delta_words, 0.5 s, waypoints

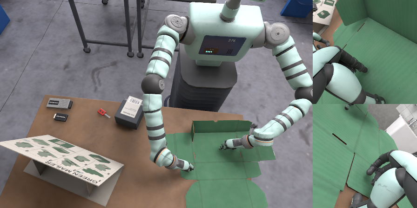R 169 1014 255, 11 99 -2, 97 -11 -20, 25, tips 14 14 91, 13 66 91, 5 36 62. L 400 1007 357, 0 100 0, 100 0 1, 35, tips 12 -6 105, 12 -71 108, 5 -38 53. Base. Camera 1023, 4 86 52, 100 -4 0

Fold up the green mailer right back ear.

R right 2 down 12 near 1 tipaway 0 close 1t500500500i500500500m500500500 L right 1 down 12 away 1 tipaway 0 close 1t501499500i501498499 B500500500
